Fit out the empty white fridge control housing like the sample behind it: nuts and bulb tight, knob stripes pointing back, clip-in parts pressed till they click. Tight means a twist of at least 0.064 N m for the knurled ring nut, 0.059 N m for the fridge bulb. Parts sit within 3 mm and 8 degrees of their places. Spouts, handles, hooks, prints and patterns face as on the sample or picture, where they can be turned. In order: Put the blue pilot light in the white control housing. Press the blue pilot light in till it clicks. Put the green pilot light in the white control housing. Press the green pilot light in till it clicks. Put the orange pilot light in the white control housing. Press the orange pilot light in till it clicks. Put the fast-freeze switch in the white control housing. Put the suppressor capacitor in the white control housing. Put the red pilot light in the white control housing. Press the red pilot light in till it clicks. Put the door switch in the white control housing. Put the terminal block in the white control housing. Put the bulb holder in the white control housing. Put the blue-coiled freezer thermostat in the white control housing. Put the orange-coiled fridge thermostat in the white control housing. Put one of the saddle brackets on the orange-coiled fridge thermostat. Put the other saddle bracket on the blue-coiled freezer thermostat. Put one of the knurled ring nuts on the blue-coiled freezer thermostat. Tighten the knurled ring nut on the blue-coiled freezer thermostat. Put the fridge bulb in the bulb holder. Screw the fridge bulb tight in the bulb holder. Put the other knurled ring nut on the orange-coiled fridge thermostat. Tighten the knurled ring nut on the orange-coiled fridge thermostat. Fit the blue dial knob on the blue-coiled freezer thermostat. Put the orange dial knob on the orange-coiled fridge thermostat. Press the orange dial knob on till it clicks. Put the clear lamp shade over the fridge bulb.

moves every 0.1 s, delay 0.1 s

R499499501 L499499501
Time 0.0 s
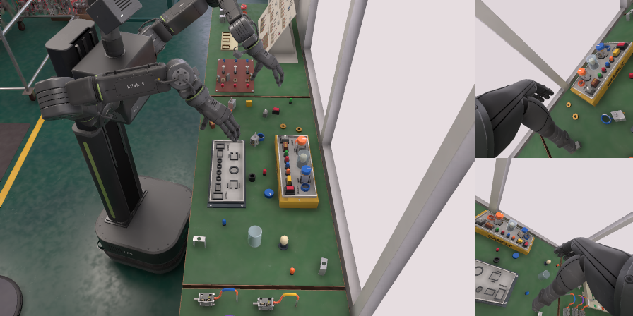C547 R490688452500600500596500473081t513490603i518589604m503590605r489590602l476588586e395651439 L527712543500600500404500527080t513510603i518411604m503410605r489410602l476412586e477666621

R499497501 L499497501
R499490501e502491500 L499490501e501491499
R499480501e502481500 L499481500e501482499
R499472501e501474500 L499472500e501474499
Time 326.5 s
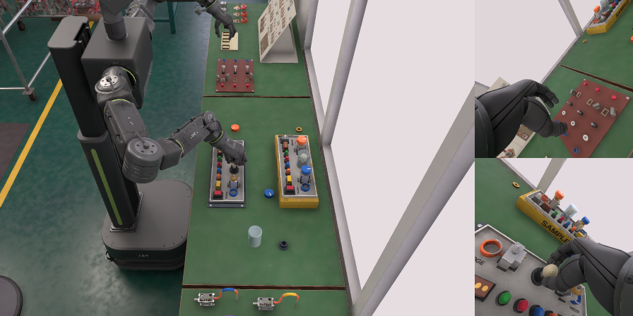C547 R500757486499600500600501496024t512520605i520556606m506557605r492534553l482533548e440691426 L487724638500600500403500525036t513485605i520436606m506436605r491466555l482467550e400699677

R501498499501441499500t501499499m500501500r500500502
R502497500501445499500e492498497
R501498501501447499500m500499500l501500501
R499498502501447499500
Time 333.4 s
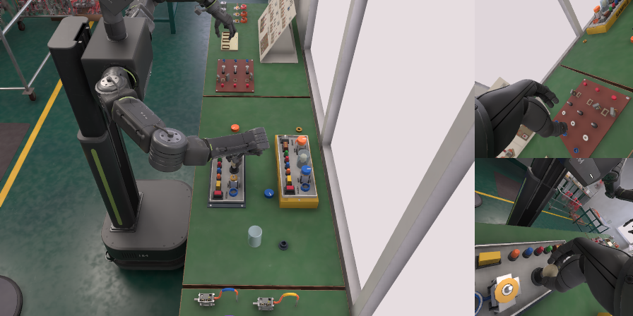C547 R500757486499600500439499579021t513522605i520556606m506557605r492534555l482533550e455691436 L487724638500600500403500525036t513485605i520436606m506436605r491466555l482467550e400699677

R499500500500527500500t500499500i500494500m500495500
R499499500500547500500i500499500m500497500e468498478
R499499500500559499500t500504499i499498499m499499499l500500499
R499499500500561499500r500500499
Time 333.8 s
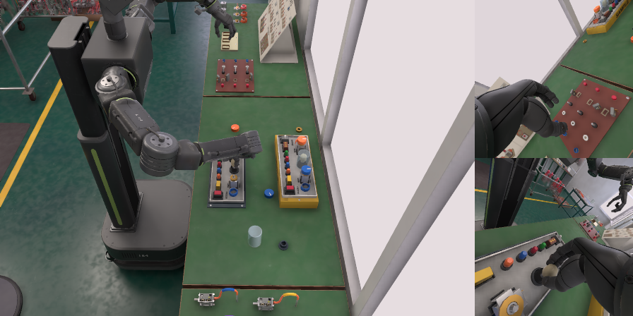C547 R500757487499600500472500596019t513521605i520553606m506554606r492534555l482533550e450691432 L487724638500600500403500525036t513485605i520436606m506436605r491466555l482467550e400699677

R499498501501556499500l501500498
R499498501501551500500r500500498e470495487 Le502499500
R500498501501546499500
R500499501501543499500
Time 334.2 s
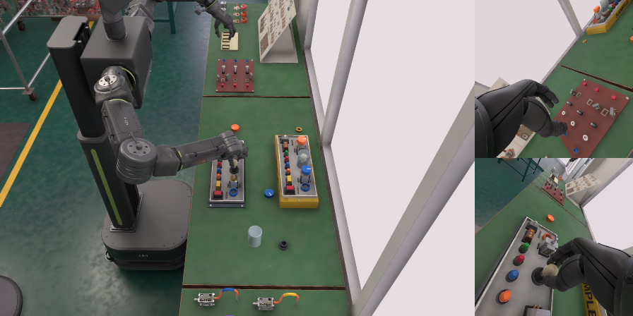C547 R500758486499600499539501592018t512523605i520553606m505554605r492534554l482533548e437690424 L487724638500600500403500525036t513485605i520436606m506436605r491466555l482467550e399698677

R500498500501541499500
R500499500501540500500
R500499499501541500500
R500498499501542499500
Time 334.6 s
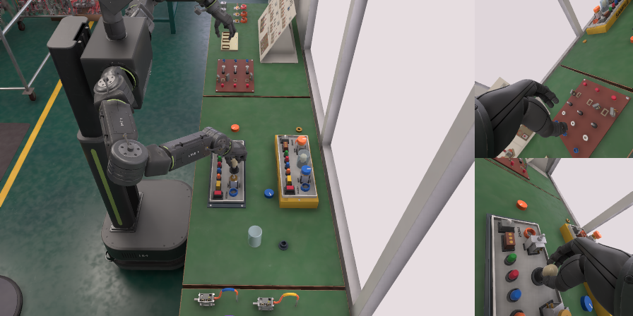C547 R500758487499600500579501562018t512523605i520553606m505554605r492534553l483533548e432689422 L487724638500600500403500525036t513485605i520436606m506436605r491466555l482467550e400698677

R501498499500545499500
R501498499500549499500
R500500500500557499500
R499500500500559499500e544501520
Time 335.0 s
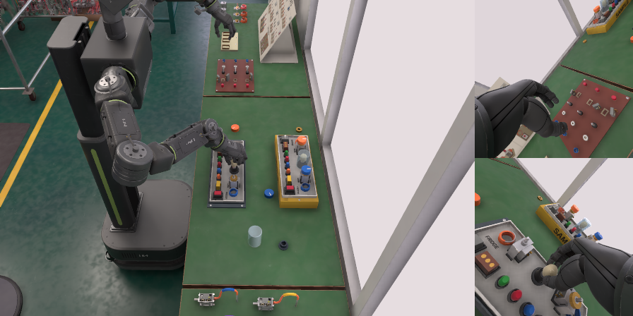C547 R500757486499600500600501510018t512523605i520553606m505554605r492534553l483533548e434691423 L487724638500600500403500525036t513485605i520436606m506436605r491466555l482467550e400698677

R498500500500544498500 Le501503500
hold
hold
hold
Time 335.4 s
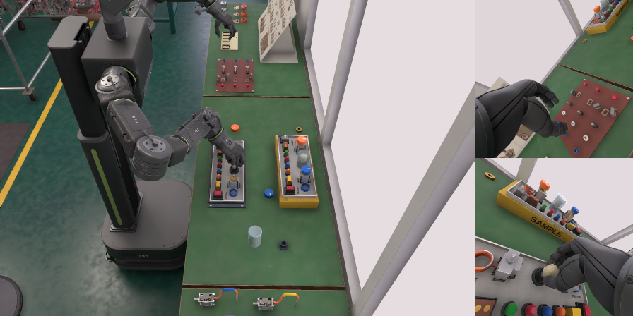C547 R500758486501600500593499463018t512523605i520553606m505555605r492534553l483533548e445692429 L487724638500600500403500525036t513485605i520436606m506436605r491466555l482467550e400699677

hold
Rt501502500
Rt500501500i500499500m500499500
R499500500500499501500t500499500i500501500m500501500
R499500500500495500500t500499500m500502500
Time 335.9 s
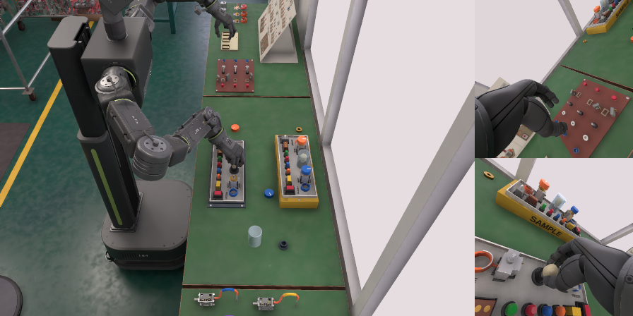C547 R500758486501600500593499463019t512523605i520554606m505555605r492534553l483533548e446692429 L487724638500600500403500525036t513485605i520436606m506436605r491466555l482467550e400699677

R500499499500477500500t500498500i500502500m500502500
R500498499500456500500t500497500i500503500m500503500e466496483 Le502499500
R500497498500443500500t500495500i500506500m500504500
R500497499501439500500t501497500m500503500r500500501l500500501
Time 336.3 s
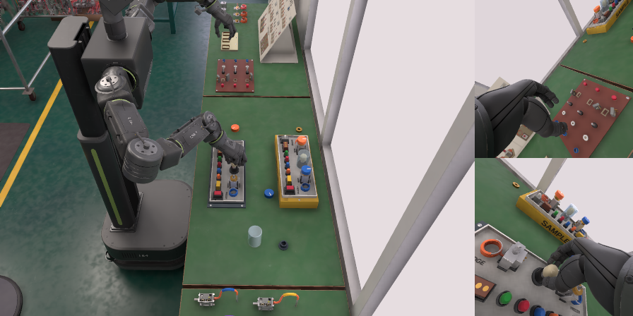C547 R500758486499600499600501496024t512521605i520557606m505558605r492534553l483533548e440691426 L487724638500600500403500525036t513485605i520436606m506436605r491466555l482467550e400699677

R501498499501441500500i500503500r500500502
R502498500501444499500
R502498501501447499500l500500501
R501498502501447499500l500500501
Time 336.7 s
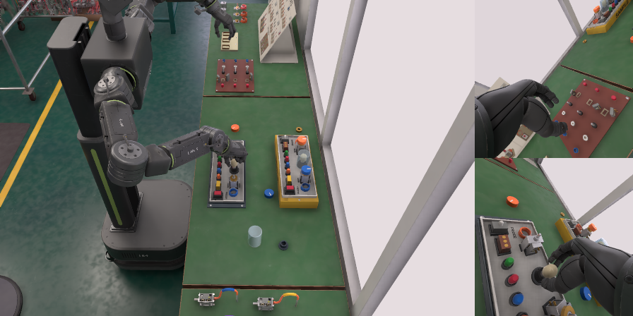C547 R500758486498600499578502563029t512518605i520560606m505560605r492534555l482533549e432690422 L487724638500600500403500525036t513485605i520436606m506436605r491466555l482467550e400699677

R499498502502445499500
R498498502502442499500
R498499501502439500500i500499500
R498500501501436500500
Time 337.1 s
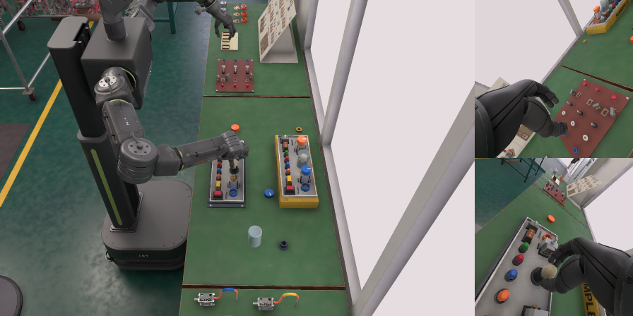C547 R500757486500600499521501598029t512518605i520560606m505560605r492534555l482533550e437690425 L487724638500600500403500525036t513485605i520436606m506436605r491466555l482467550e400699677

R499501500501435500500e544501527
R499501499501438500500
R499500499500457500500
R498500499500478500500
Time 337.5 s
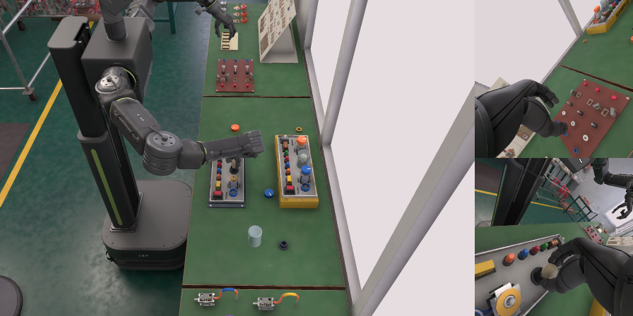C547 R500758486500600501447499585029t512518605i520560606m505560605r492534555l482533550e452691433 L487724638500600500403500525036t513485605i520436606m506436605r491466555l482467550e400699677

hold
hold
hold
R500500499499501500500t500504500i500495500m500497500
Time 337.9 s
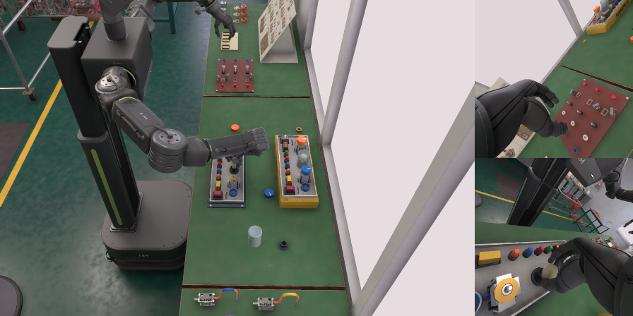C547 R499758486500600501438499579029t512518605i520560606m505560605r492534555l482533550e455691436 L487724638500600500403500525036t513485605i520436606m506436605r491466555l482467550e399699677

Rt500507500i500493500m500495500
R499499500500503500500i500493500
R499499500500508500500t500506500i500493500m501495500
R499499500500527500500t500501499i500498499m501495500e484496488 Le501500500
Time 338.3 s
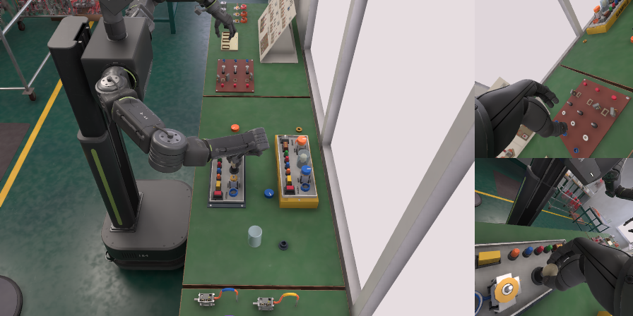C547 R500758486500600500440500580019t513523605i520554606m505555605r492534555l482533550e455691435 L487724638500600500403500525036t513485605i520436606m506436605r491466555l482467550e400699677

R499499500500547500500t500501499m500495500
R498498501500559500500t501506498i499494498m500499499
R498498501501561500500t501507499i499494499r500500499l500500499
R499498501501556499500e463496482
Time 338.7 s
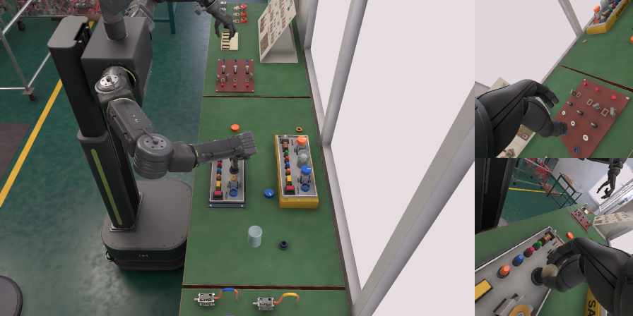C547 R500758486499600499491501600018t512522605i521552606m505553606r492534555l482533550e446690429 L487724638500600500403500525036t513485605i520436606m506436605r491466555l482467550e400699677

R499498501501551499500i499496499r500500498
R499498501501546499500
R499499501501543499500
R500499500501541500500
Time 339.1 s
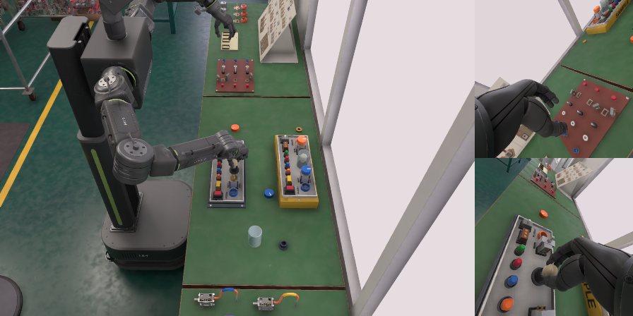C547 R500758486500600499551501586018t511523605i521552606m506554605r492534553l482533549e435689424 L487724638500600500403500525036t513485605i520436606m506436605r491466555l482467550e400699677

R500498500501541500500
R500498500501541500500
R500498500500541499500
R500498499500545499500
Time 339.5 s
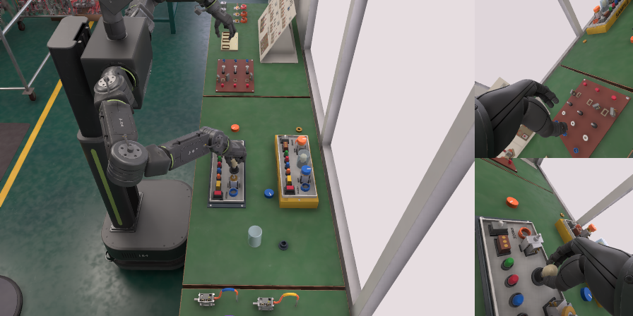C547 R500758486499600500586501551017t511523605i520552606m506554605r492534553l482533549e431690422 L487724638500600500403500525036t513485605i520436606m506436605r491466555l482467550e400699677

R500498499500550499500
R499499500500557499500
R499500500500559499500e545501520
R499500500499543499500
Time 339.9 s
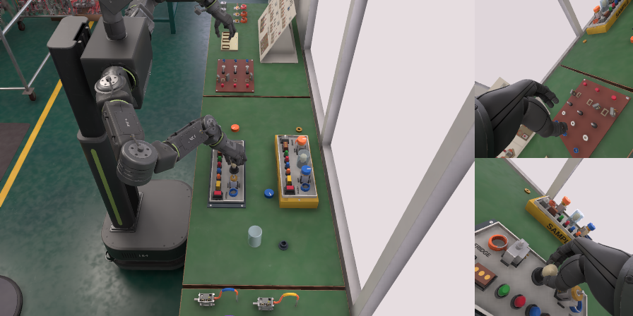C547 R500758486499600501600501491017t511523605i521552606m506554605r492534553l482533549e437691424 L487724638500600500403500525036t513485605i520436606m506436605r491466555l482467550e400699677

R499500500499523499500
hold
hold
hold
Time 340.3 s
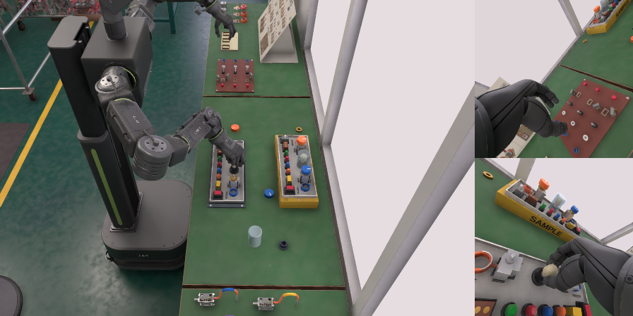C547 R500758486501600500593499462017t511523605i521552606m506554605r492534553l482533549e446691429 L487724638500600500403500525036t513485605i520436606m506436605r491466555l482467550e400699677

Rt502504499i499497499l500500499
R499500499500499500500t501501500i500499500m500499500l500500499
R499499499500498500500t500499500i500501500m500501500l500500501
R499499499500494500500t500499500i500501500m500502500l500500501
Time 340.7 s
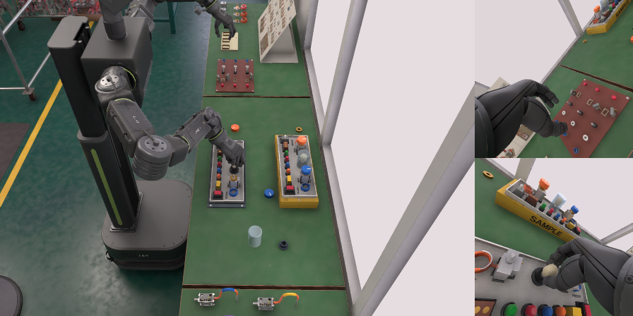C547 R500758486501600500593499463018t512523605i521553606m506554605r492534553l482533548e446691429 L487724638500600500403500525036t513485605i520436606m506436605r491466555l482467550e400699677

R499499500500477500500t500498500i500502500m500503500
R499499499500457501500t500498500i500503500m500503500
R500498499500444500500t500495500i500507500m500506500
R501497498500439500500t501497499m500503500r500500501e468494487 Le502499500
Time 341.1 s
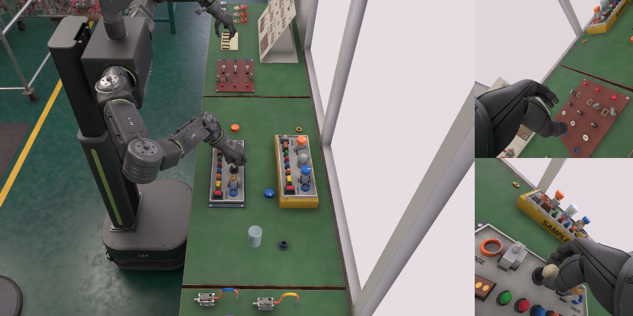C547 R500758486499600500600501495023t511520605i521556606m506557605r492534553l482533549e440691426 L487724638500600500403500525036t513485605i520436606m506436605r491466555l482467550e400699677

R501497499501442499500i499504499r500500502l500500501
R502497500501446499500i499501499
R501498501501448499500e501499500
R500498501501448499500t500501500
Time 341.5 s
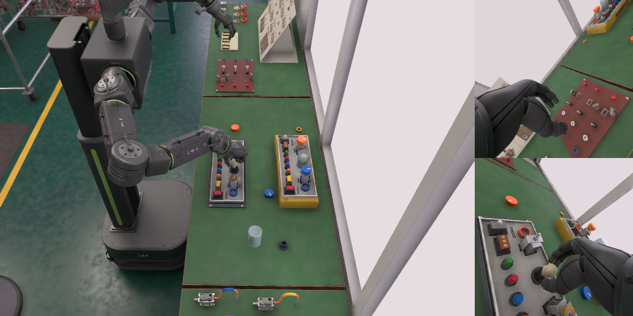C547 R500758486499600499579502561030t512518604i520560605m506560605r492534555l482533550e432690422 L487724638500600500403500525036t513485605i520436606m506436605r491466555l482467550e400699677

R499498502502446499500
R499499502502443499500
R498500500502440500500
R498501499501441500500e537504518
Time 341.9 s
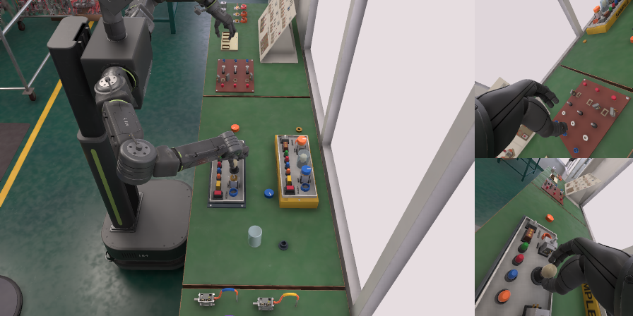C547 R500758486500600499524501597029t512519604i520560605m506560605r492534555l482533550e437690424 L487724638500600500403500525036t513485605i520436606m506436605r491466555l482467550e400699677

R498500499501458500500
R499500500
R498500500500493500500
hold
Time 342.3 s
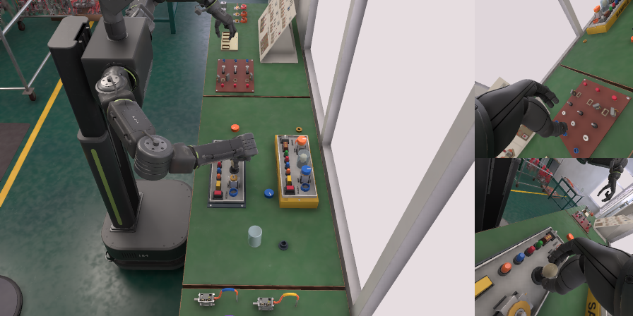C547 R500758486500600501478499598029t512519604i520560605m506560605r492534555l482533550e446691429 L487724638500600500403500525036t513485605i520436606m506436605r491466555l482467550e400699677

hold
R500500499500501500500t500502500i500498500m500497500
R500500499500502500500t500504500i500496500m500495500
R499499499500503500500
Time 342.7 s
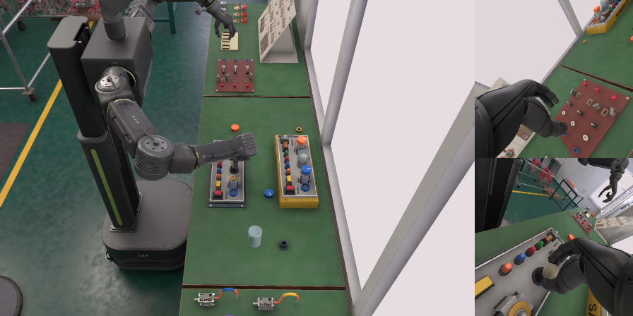C547 R500758486499600501477499597027t512520604i520560605m506559605r492534555l482533550e447692430 L487724638500600500403500525036t513485605i520436606m506436605r491466555l482467550e400699677

R499499500500507500500t500504500i500496500m500495500
R499499500500519500500t500503500i500496500m500495500
R499499501500532500500t500503500i500496500m499500500
R499499500500539499500t500499500i500496500e475495487 Le502499500
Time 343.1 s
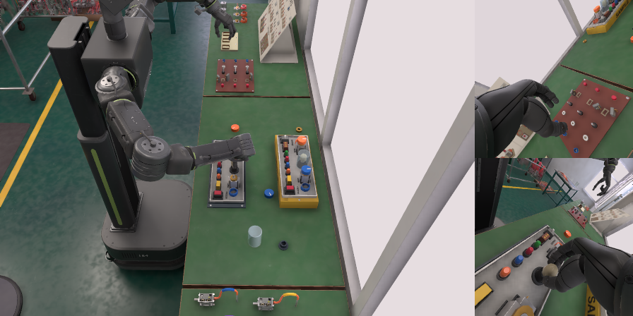C547 R500758486499600500492500600019t512523604i520555605m506554606r492534555l482533550e445692428 L487724638500600500403500525036t513485605i520436606m506436605r491466555l482467550e400699677

R499499500500539499500t501503500i500499500m500497499
R499499500500536499500t501508498i499498499m500494498r500500498l501501498
R499499500501534500500t501509498i499497499
R499499500501533500500t501509497i499495498m500494498r500500497
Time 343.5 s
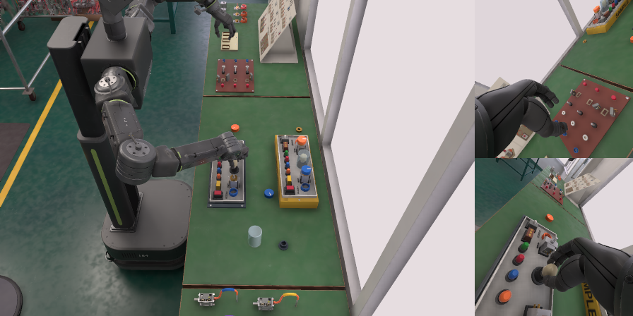C547 R500758486500600500538500592017t512524604i520554605m505554605r492534554l482533549e437690424 L487724638500600500403500525036t513485605i520436606m506436605r491466555l482467550e400699677

R499499500501532500500t501509498l500500498
R499499500500532500500r499500498
R499499500500531500500t500509498i500496499r499500498l500500498
R500499500500531500500
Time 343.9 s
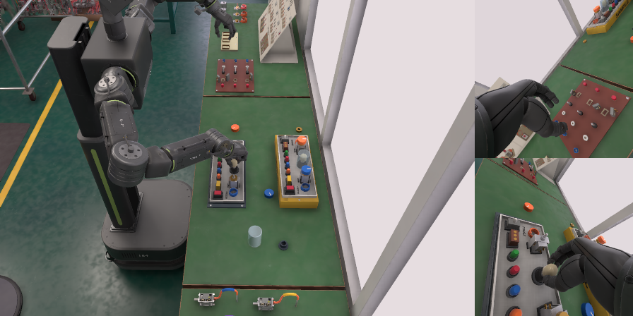C547 R500758486500600500571500570017t513524604i520554605m506553605r492534552l482533547e432690422 L487724638500600500403500525036t513485605i520436606m506436605r491466555l482467550e400699677

R500499500501531499500r500500498l500501498
R500499500500531499500
R500498499500533499500t501509498r500501498l500501498e509501504
R500499499500536500500
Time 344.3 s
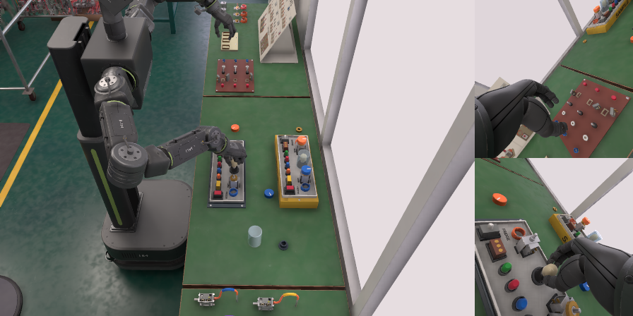C547 R500758486500600500592500539017t512524604i520553605m506553605r492534549l482534545e431691422 L487724638500600500403500525036t513485605i520436606m506436605r491466555l482467550e400699677

R500499500501541499500
R499499500501547499500e531501513
R499499500500548499500r500501499l500500499
R499499500500535499500
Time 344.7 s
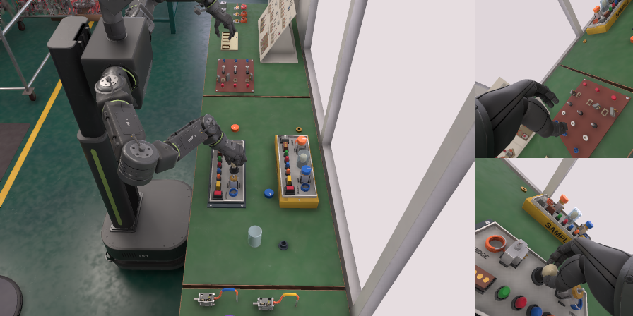C547 R500758486500600501599500488017t512524605i520553605m506553605r491535548l482535544e438692425 L487724638500600500403500525036t513485605i520436606m506436605r491466555l482467550e400699677

hold
hold
hold
Rt502507499i499499500m499496499
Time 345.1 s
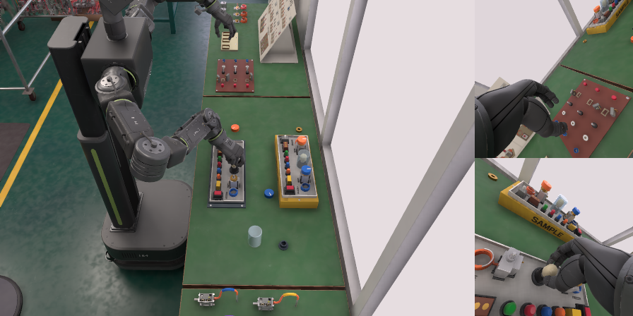C547 R500758486501600500594499466017t512524605i520553605m506553605r492535548l481535543e445692428 L487724638500600500403500525036t513485605i520436606m506436605r491466555l482467550e400699677

Rt502505499m500497499
Rt500502500i500499500m500499500
R499500500500499501500t499500500i501500500m501500500
Rt499499500i500501500m500501500
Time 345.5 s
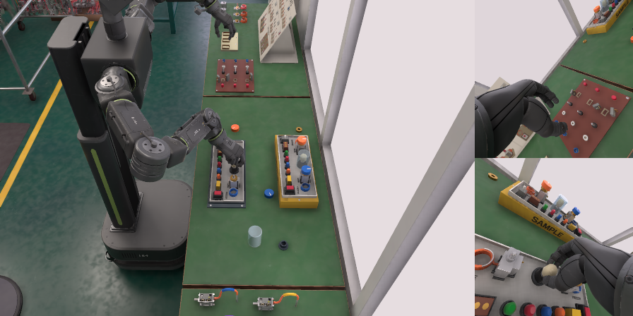C547 R500758486501600500594499466018t512523605i520554605m505554606r492535548l481535543e445692428 L487724638500600500403500525036t513485605i520436606m506436605r491466555l482467550e400699677

R499500500500495500500t500498500i500502500m500502500
R499499500500477500500t500497500i500503500m500503500
R500498500500457500500t500496500i500504500m500506500r500500501l500500501
R500498499500444500500i500504500r500499504l500499503e463495484 Le501501500
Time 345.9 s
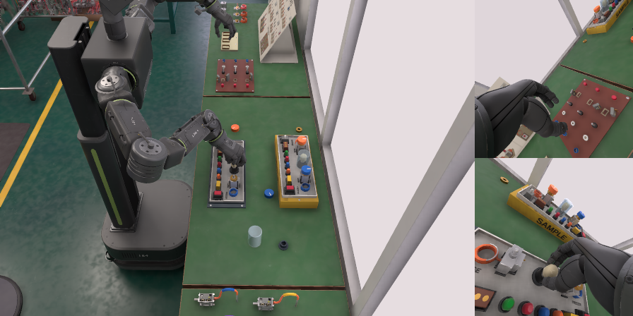C547 R500758486500600500598500482023t512520605i520556605m506556606r492535548l481535543e443692427 L487724638500600500403500525036t513485605i520436606m506436605r491466555l482467550e400699677

R500498498500440500500t501499500r500499503
R501498499501443499500m500501499r500499506l501499504
R502498500501446499500
R501498501501448499500l500500502
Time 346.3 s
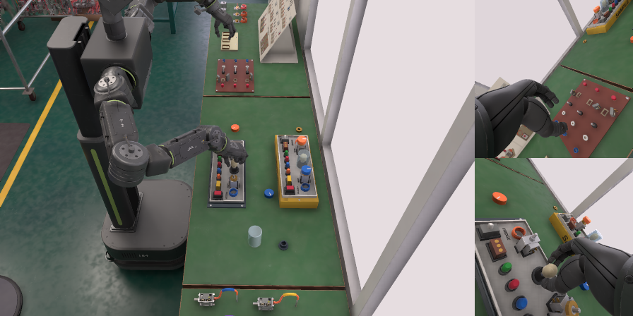C547 R500758486499600499586501550029t512519605i520559605m506560605r492534552l482533547e432690423 L487724638500600500403500525036t513485605i520436606m506436605r491466555l482467550e400699677

R500498501501447499500r500500502l500500501
R499498502502445499500l500499502
R498499502502443500500
R498500501502440500500e537502518
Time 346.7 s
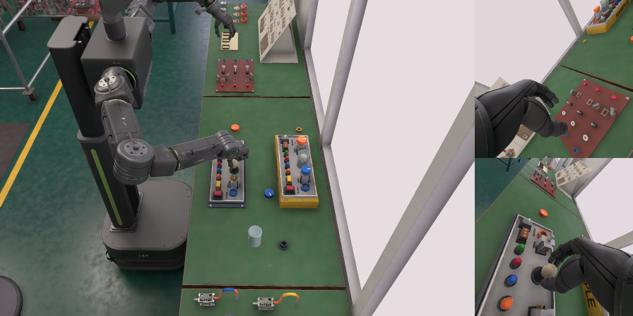C547 R500758486500600499538501593029t512519605i520559605m506560605r492534555l482533549e435689424 L487724638500600500403500525036t513485605i520436606m506436605r491466555l482467550e400699677

R498501499501441500500
R499500499501458500500
R498500500501478500500
hold
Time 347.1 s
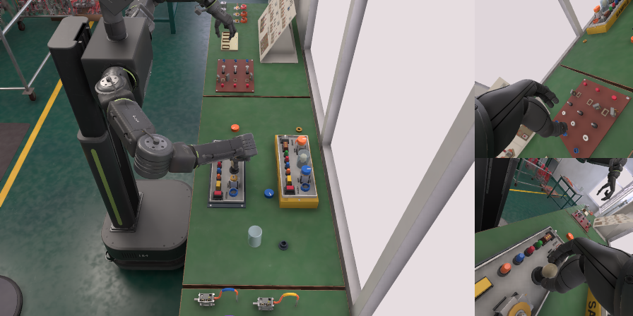C547 R500758486500600501477499597029t512519605i520559605m506560605r492534555l482532550e447690429 L487724638500600500403500525036t513485605i520436606m506436605r491466555l482467550e400699677

hold
R499499499
Rt500505499i500497500m500498500
Rt500507499i500495500m500496500
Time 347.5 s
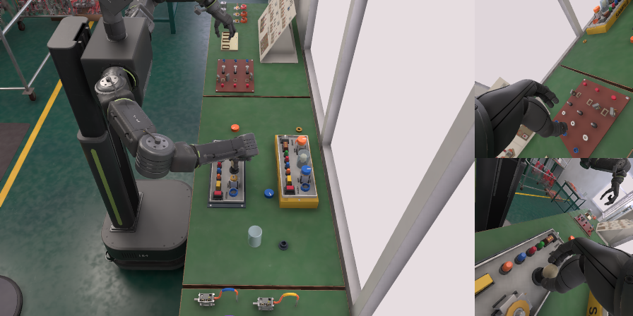C547 R500758486500600501474499596029t512519605i520559605m506560605r492534555l482532550e448691430 L487724638500600500403500525036t513485605i520436606m506436605r491466555l482467550e400699677

R499500500499502500500i500495500m500496500
R499500500500503500500t500504500i499495500m500496500
R499500500500507500500t500498500i499495500m500496500
R499499500500520500500i500499500m500496500
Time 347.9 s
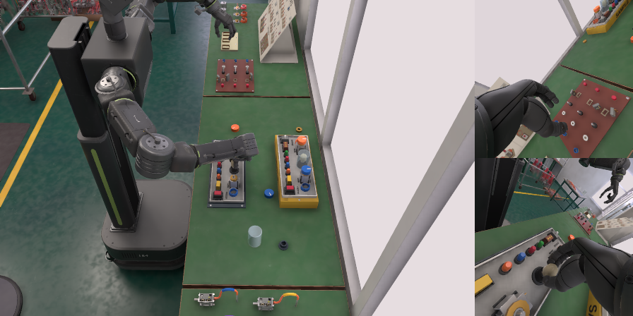C547 R500758486499600501476499597019t512523605i520554606m506556605r492534555l482532550e448691430 L487724638500600500403500525036t513485605i520436606m506436605r491466555l482467550e400699677

R499499500500533500500m500495501
R499499500500540499500t501501500i500498499m500499500e473496487
R499499500500540499500t501506499i499495499m500499499r500500499
R499499500500537499500t501511498i499493499m499497498r500500497l501501498
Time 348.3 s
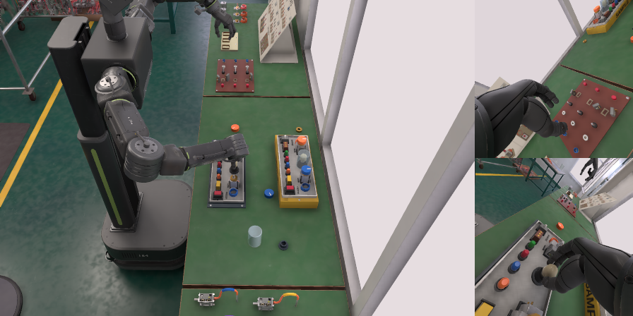C547 R500758486500600500515500599019t512521604i520553605m506554606r492534555l482532550e441690426 L487724638500600500403500525036t513485605i520436606m506436605r491466555l482467550e400699677

R499499500501535500500t501510498
R499499500501533500500t502508498
R499499500501532500500t502506499i499495499m500497499r500500498l500500498
R499499500500532500500t503506499r500500498
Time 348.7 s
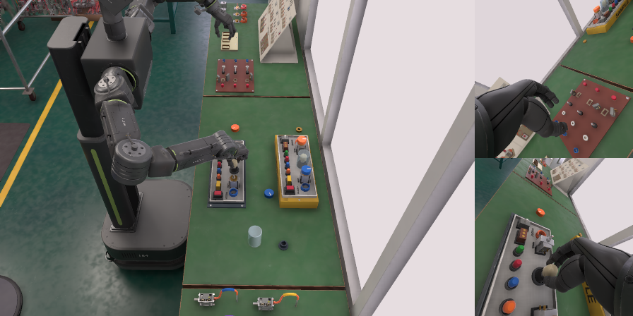C547 R500758486500600500555500584017t511523604i521552606m505553605r492534553l482533548e434689423 L487724638500600500403500525036t513485605i520436606m506436605r491466555l482467550e400699677

R500499500500532500500i499496498r500500498l500500498
R500499499500531500500r500501498
R500499499500531499500
R500499499500532499500
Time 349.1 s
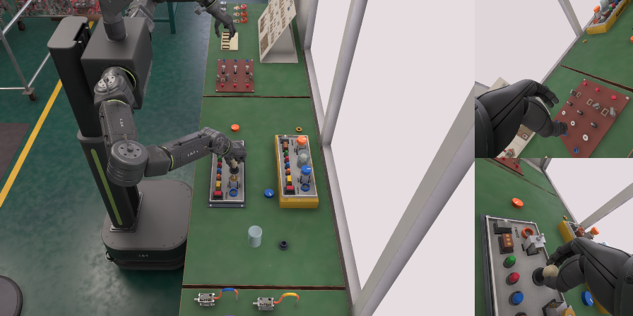C547 R500758486499600500582501557017t511523604i521551605m505554605r492534550l482533546e431690422 L487724638500600500403500525036t513485605i520436606m506436605r491466555l482467550e400699677

R500499499500533499500r500501499l500501499
R500499499501537499500
R499499499500495500500
hold
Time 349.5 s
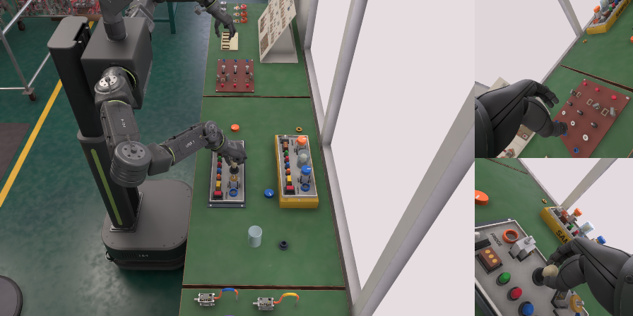C547 R500758487500600500598500522017t511523604i521551605m505554605r492535549l482534545e433691423 L487724638500600500403500525036t513485605i520436606m506436605r491466555l482467550e400699677

hold
R499500499
hold
Rt500504499i499497499m500498499
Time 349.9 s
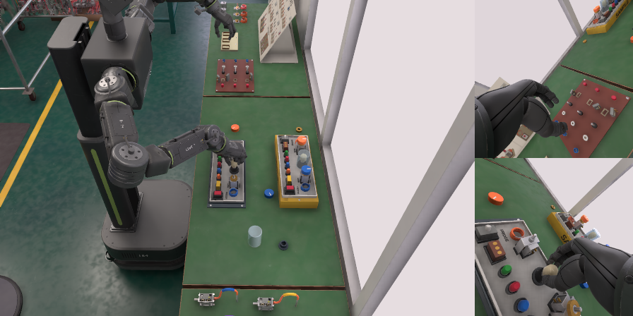C547 R500758486500600500592500540017t514523605i521552605m505554605r492536549l482534545e432691422 L487724638500600500403500525036t513485605i520436606m506436605r491466555l482467550e400699677

Rt500501500i500499500m500499500
Rt500499500i500501500m500501500
R499499500500499500500t500499500i500502500m500502500
R499500500500498500500t500498500i500502500m500502500
R499500499500495500500t500497500i500503500m500503500
R498500499501492500500t500496500i500506500m500505500r500500501l500500501
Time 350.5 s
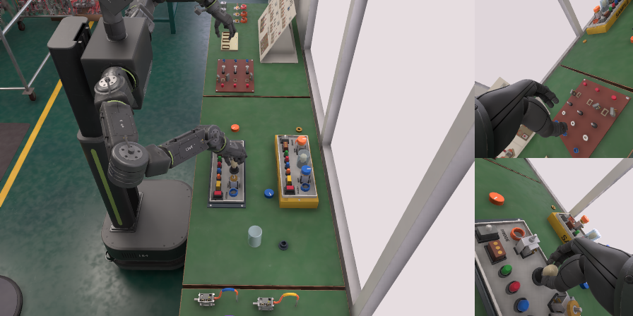C547 R500758486500600500591501541020t514522605i521554605m505556605r492536549l482534545e432691422 L487724638500600500403500525036t513485605i520436606m506436605r491466555l482467550e400699677

Rt499497500m500504500r500498503l500499502
Rt499499500l500499503
Rr500499503l500499503
Ri499501500r500499502l501499502
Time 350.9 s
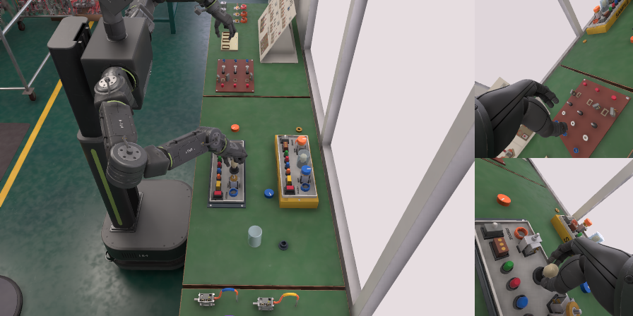C547 R499758486499600500588500547029t513518605i521559605m505560606r492534552l482533547e431691422 L487724638500600500403500525036t513485605i520436606m506436605r491466555l482467550e400699677

Rr500500502l501499502
Rt500504500i500497500m500497500r500500503
Rt500506500i500495500m500494500l500500501
hold
Rt500505500i500495500m500494500
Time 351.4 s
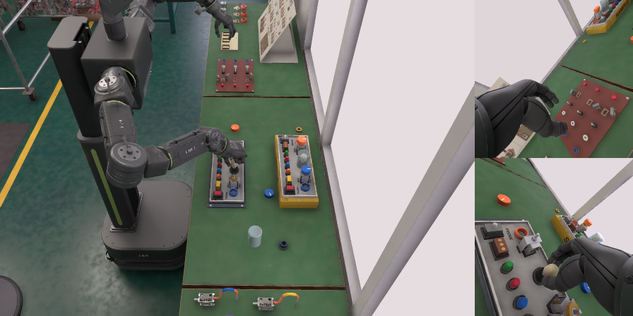C547 R499758486500600500588500547021t513523605i520557605m505556606r492534556l482532550e431691422 L487724638500600500403500525036t513485605i520436606m506436605r491466555l482467550e400699677

R499499500500501500500t499505500i500495500m500499500
R499499500500502500500t499500499i500495500
R499500500500504499500t500505498i499498499m500496498
R499500500500508499500t501512496i499496498m500492497r500500498l500501499
